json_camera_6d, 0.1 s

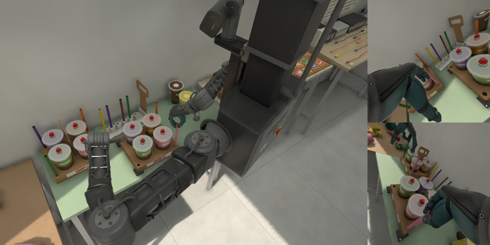R -33 12 1253, -6 65 76, -95 -27 16, 4, tips 16 35 124, 23 54 125, 7 55 125, -10 43 56. L -349 123 1116, -6 67 74, 48 67 -57, 89, tips 14 5 124, 24 -98 126, 6 -99 125, -10 -40 66. Base. Camera 1151, 6 -67 -74
{"right": {"position": [-0.033, 0.012, 1.253], "rotation": [-0.307, 0.712, -0.631, -0.950, -0.272, 0.156], "gripper": 0.004, "thumb": [0.016, 0.035, 0.124], "index": [0.023, 0.054, 0.125], "middle": [0.007, 0.055, 0.125], "ring": [-0.010, 0.043, 0.056]}, "left": {"position": [-0.349, 0.123, 1.116], "rotation": [0.874, -0.323, 0.364, 0.483, 0.668, -0.567], "gripper": 0.089, "thumb": [0.014, 0.005, 0.124], "index": [0.024, -0.098, 0.126], "middle": [0.006, -0.099, 0.125], "ring": [-0.010, -0.040, 0.066]}, "base": [0.000, 0.000, 0.000]}

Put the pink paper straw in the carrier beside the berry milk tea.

{"right": {"position": [-0.034, 0.023, 1.265], "rotation": [-0.309, 0.710, -0.633, -0.949, -0.273, 0.157], "gripper": 0.000, "thumb": [0.015, 0.042, 0.122], "index": [0.023, 0.053, 0.125], "middle": [0.006, 0.048, 0.122], "ring": [-0.010, 0.043, 0.056]}, "left": {"position": [-0.349, 0.123, 1.116], "rotation": [0.874, -0.323, 0.364, 0.483, 0.667, -0.567], "gripper": 0.089, "thumb": [0.015, 0.005, 0.124], "index": [0.024, -0.098, 0.126], "middle": [0.006, -0.099, 0.125], "ring": [-0.010, -0.041, 0.065]}, "base": [0.000, 0.000, 0.000]}
